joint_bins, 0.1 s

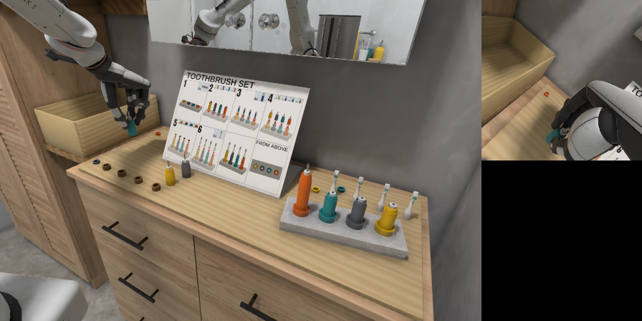R joints -7 13 108 -41 32 41, 682 35 144, 1 -1 -100, 96 -29 1, 14, tips 21 47 177, 34 81 178, 9 85 177, -14 58 81, -31 58 73. Torso joints 521. Camera -77 -392 455, 87 9 -49, 11 -99 2

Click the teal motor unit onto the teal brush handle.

138 123 132 140 125 111 1 128 129 127 128 128 128 128 127 128 128 128 128 128 128 128 128
